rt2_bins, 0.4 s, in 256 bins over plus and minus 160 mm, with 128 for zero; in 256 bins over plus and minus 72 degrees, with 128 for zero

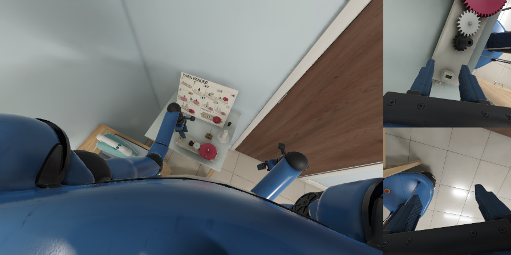R 299 -385 171, 9 -7 -99, 14 -99 8, 94. L 462 119 94, -19 -26 -95, -98 6 18, 44. Base. Head 9 62. Camera 94 10 905, 46 8 -88, 16 -99 0

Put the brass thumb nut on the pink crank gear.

0 128 128 128 128 128 128 0 153 184 106 147 117 154 135 128 128 128 128 128
